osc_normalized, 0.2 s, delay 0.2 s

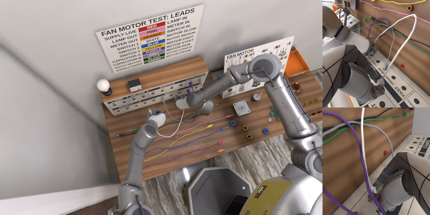R 692 -251 67, 51 -58 -63, 50 80 -33, 1, tips 17 39 134, 17 63 135, 7 49 68, -11 47 60. L 729 -31 197, 75 -21 -63, 50 80 32, 0, tips 17 -38 134, 17 -61 136, 7 -49 68, -11 -46 60. Base. Camera 480 174 1187, 22 -25 -94, -77 -64 -1

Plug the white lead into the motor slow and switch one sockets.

[0.036, -0.022, 0.001, 0.000, 0.000, 0.000, 1.00, 0.000, 0.017, -0.006, 0.001, -0.016, -0.008, 0.000, 0.000, 0.000, 0.000, 0.000, 0.000, 0.000, 0.000, 0.000, 0.000, 0.000, 0.000, 1.00, 0.000, 0.000, 0.000, 0.000, 0.000, 0.000, 0.000, 0.000, 0.000, 0.000, 0.000, 0.000, 0.000, 0.000, 0.000]
